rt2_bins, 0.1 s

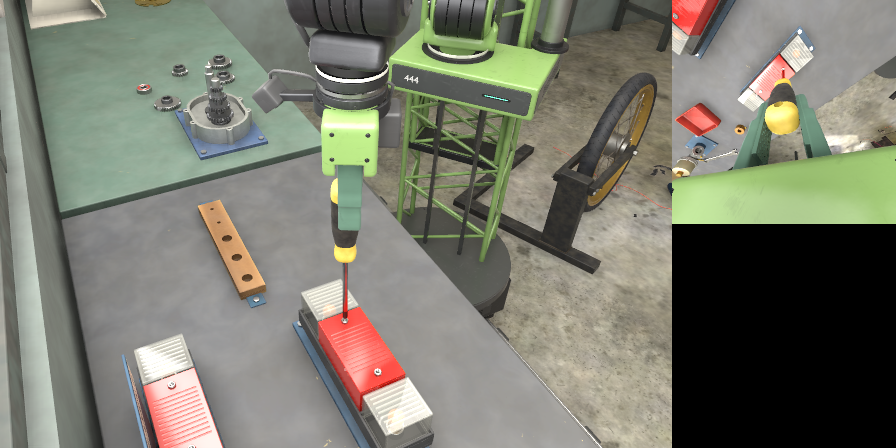R 980 170 1182, 0 0 -100, -90 -43 0, 30. Base. Camera 1406 380 1566, -68 -36 -64, -47 88 0

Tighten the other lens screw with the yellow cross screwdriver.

0 127 127 128 128 128 159 203 128 128 128
